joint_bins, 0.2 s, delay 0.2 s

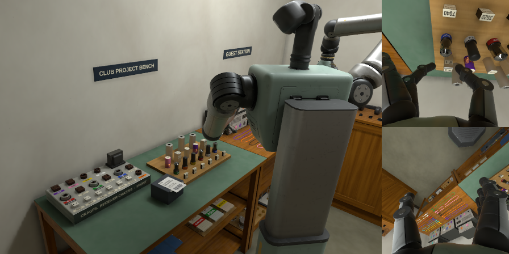R joints -9 137 24 121 -69 44 54, 416 -340 500, 0 0 -100, 0 100 0, 126, tips 0 -75 145, 23 74 147, 0 74 147, -23 74 147. L joints 40 0 -39 62 3 -88 -19, 700 98 126, 31 28 -91, -66 75 0, 39, tips 0 29 145, 23 -102 129, 0 -28 146, -23 -102 130. Torso joints 870. Base. Camera -843 501 845, 91 -14 -38, -14 -99 4

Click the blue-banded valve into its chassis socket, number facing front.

128 128 128 128 128 128 128 255 128 128 128 128 128 128 128 128 128 128 128 128 128 128 129 127 128 130 128 80 128 128 128 128 128 128 128 128 128 128 128 128 128 128 128 128
